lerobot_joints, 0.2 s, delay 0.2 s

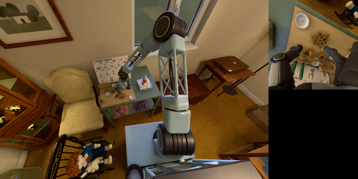R joints 7 48 35 116 -53 28 -55, 617 226 897, 4 8 -100, -50 87 4, 71, tips 0 -48 176, 30 124 157, 0 46 178, -30 125 157. Torso joints 600. Base. Head -7 54. Camera 12 193 1741, 58 -7 -81, -13 -99 0
{"j1.pos": 7.2, "j2.pos": 48.3, "j3.pos": 34.7, "j4.pos": 115.5, "j5.pos": -52.5, "j6.pos": 27.8, "j7.pos": -54.7, "grip.pos": 47, "thumb_x.pos": 0.0, "thumb_y.pos": -48.1, "thumb_z.pos": 175.8, "index_x.pos": 30.3, "index_y.pos": 124.3, "index_z.pos": 157.3, "middle_x.pos": 0.0, "middle_y.pos": 46.2, "middle_z.pos": 177.9, "ring_x.pos": -30.3, "ring_y.pos": 124.9, "ring_z.pos": 156.6, "t1.pos": 599.5, "forward.pos": 0.0, "left.pos": 0.0, "turn_left.pos": 0.0, "pan.pos": -7.3, "tilt.pos": 54.5}

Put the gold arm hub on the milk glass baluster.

{"j1.pos": 2.5, "j2.pos": 52.9, "j3.pos": 32.9, "j4.pos": 114.0, "j5.pos": -56.6, "j6.pos": 26.0, "j7.pos": -56.5, "grip.pos": 47, "thumb_x.pos": 0.0, "thumb_y.pos": -48.6, "thumb_z.pos": 175.8, "index_x.pos": 30.3, "index_y.pos": 123.7, "index_z.pos": 157.9, "middle_x.pos": 0.0, "middle_y.pos": 46.1, "middle_z.pos": 178.0, "ring_x.pos": -30.3, "ring_y.pos": 125.8, "ring_z.pos": 156.1, "t1.pos": 599.6, "forward.pos": 0.0, "left.pos": 0.0, "turn_left.pos": 0.0, "pan.pos": -7.3, "tilt.pos": 54.5}
